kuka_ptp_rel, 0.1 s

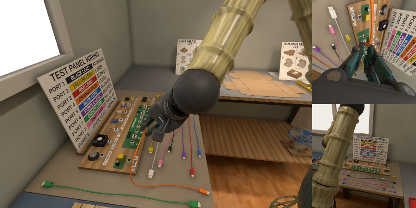R joints 149 11 41 119 -81 -66 21, 682 -72 149, 48 -42 -77, 72 -31 62, 11. Torso joints 457. Camera 599 304 462, 15 -85 -51, -98 -17 0

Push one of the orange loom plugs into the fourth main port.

PTP_REL {A1 0.03, A2 2.62, A3 -1.09, A4 0.50, A5 0.41, A6 1.19, A7 3.81}
GRIP(5.5)
SET_torso({t1 -1.1})
